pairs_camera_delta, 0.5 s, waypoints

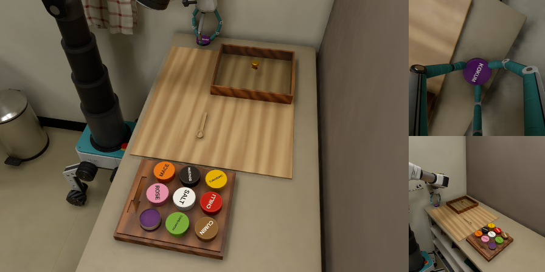R -5 -403 1434, -8 62 78, 29 -74 61, 52, tips 0 -31 197, 28 17 198, -28 19 198. Base. Camera 870, -1 -63 -78

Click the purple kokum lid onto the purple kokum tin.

position x=+0 y=-13 z=-18 grip=-15 thumb thumb_x=+0 thumb_y=+45 thumb_z=-17 index index_x=-59 index_y=-34 index_z=-32 middle middle_x=+58 middle_y=-37 middle_z=-32 | base forward=+0 left=+0 turn_left=+0.0
